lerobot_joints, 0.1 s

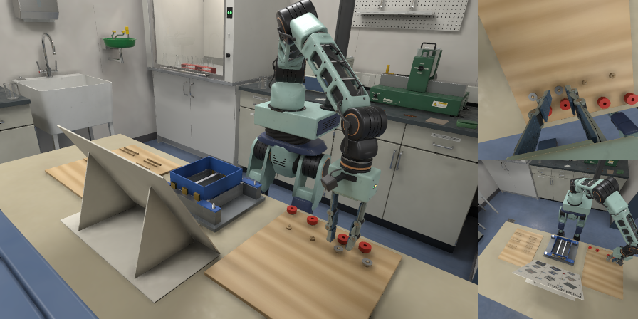R joints -29 59 29 75 -31 53 64, 455 431 56, 0 0 -100, -1 -100 0, 36. Torso joints 437. Base. Camera 1103 628 521, -72 -57 -40, -63 77 3
{"j1.pos": -28.6, "j2.pos": 59.2, "j3.pos": 28.8, "j4.pos": 74.9, "j5.pos": -31.0, "j6.pos": 53.5, "j7.pos": 64.4, "grip.pos": 26, "t1.pos": 437.2, "forward.pos": 0.0, "left.pos": 0.0, "turn_left.pos": 0.0}

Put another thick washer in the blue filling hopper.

{"j1.pos": -28.5, "j2.pos": 59.3, "j3.pos": 28.7, "j4.pos": 75.1, "j5.pos": -31.1, "j6.pos": 53.2, "j7.pos": 64.5, "grip.pos": 26, "t1.pos": 437.2, "forward.pos": 0.0, "left.pos": -0.1, "turn_left.pos": 0.0}
